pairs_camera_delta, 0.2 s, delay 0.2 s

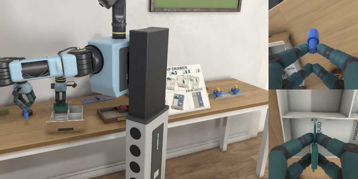R -427 83 1569, -6 96 28, 21 28 -94, 0, tips 19 -5 131, 19 8 131, -19 7 130, -19 -6 130. L -535 80 1339, -1 88 48, -100 -3 4, 7, tips 19 11 130, 19 -13 130, -19 -6 131, -19 5 131. Base. Camera 669, 2 -95 -32

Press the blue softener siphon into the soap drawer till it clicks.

R: position x=-2 y=+11 z=+2 rotation rx=+0.3 ry=+0.8 rz=-2.4 thumb thumb_x=+0 thumb_y=+15 thumb_z=-8 index index_x=+0 index_y=-28 index_z=-18 middle middle_x=+0 middle_y=-27 middle_z=-18 ring ring_x=+0 ring_y=+24 ring_z=-15 | L: position x=+0 y=+0 z=+0 rotation rx=-0.1 ry=+0.0 rz=+0.0 grip=-7 thumb thumb_x=+0 thumb_y=-8 thumb_z=-3 index index_x=+0 index_y=+14 index_z=-7 middle middle_x=+0 middle_y=+17 middle_z=-9 ring ring_x=+0 ring_y=-16 ring_z=-9 | base forward=+0 left=+0 turn_left=+0.0
